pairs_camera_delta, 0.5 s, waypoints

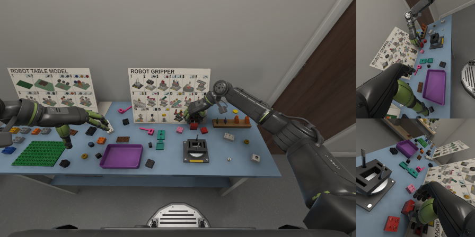R 87 16 672, 1 66 75, -100 3 -1, 38, tips 15 23 124, 21 75 125, 4 77 125, -12 81 122, -27 82 109. L -303 60 428, 0 66 75, -77 47 -42, 96, tips 15 12 123, 21 -106 124, 4 -106 125, -13 -107 122, -28 -104 102. Base. Head 0 49. Camera 1401, 0 -66 -75

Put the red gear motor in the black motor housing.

R: position x=+0 y=+4 z=+4 rotation rx=+0.1 ry=+0.1 rz=+0.1 grip=+13 thumb thumb_x=+0 thumb_y=-10 thumb_z=+1 index index_x=+0 index_y=+5 index_z=+1 middle middle_x=+0 middle_y=+3 middle_z=+1 ring ring_x=+0 ring_y=+0 ring_z=+0 little little_x=+0 little_y=+1 little_z=+0 | L: position x=+0 y=+0 z=+0 | base forward=+0 left=+0 turn_left=+0.0 | head pan=-0.1 tilt=-0.1
